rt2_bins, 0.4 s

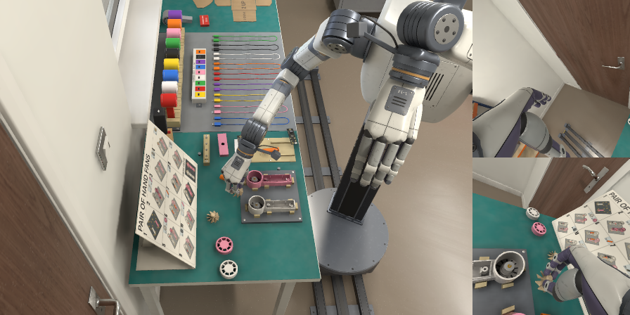R 356 -406 79, 1 0 -100, 98 -21 1, 6, tips 16 37 124, 24 57 125, 6 58 125, -10 41 57, -22 41 51. L 597 -68 758, 0 0 -100, -100 0 0, 96, tips 15 12 123, 21 -106 124, 4 -106 125, -13 -107 122, -28 -104 102. Base. Camera 1110 -102 1342, -55 -23 -80, -41 91 2

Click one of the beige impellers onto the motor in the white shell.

0 132 182 134 128 128 134 255 128 130 127 128 128 128 128 127 127 127 130 127 128 128 128 128 128 128 128 128 128 0 128 128 128 128 128 128 128 128 128 128 128 128 128 128 128 128 128 128
